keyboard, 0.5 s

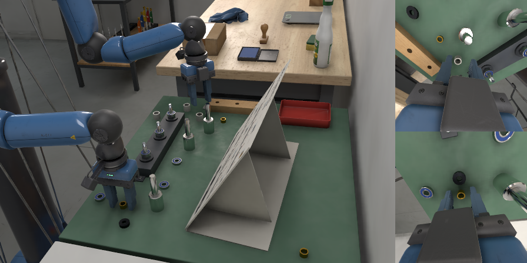R -231 653 714, 0 100 1, 97 0 -25, 40. L -29 577 1091, 4 100 -8, -90 0 -43, 40. Base. Camera 669, -4 54 84, 100 7 0

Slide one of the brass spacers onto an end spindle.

R> f2 x40 L> d63 f32 w3 k3 e11 l1
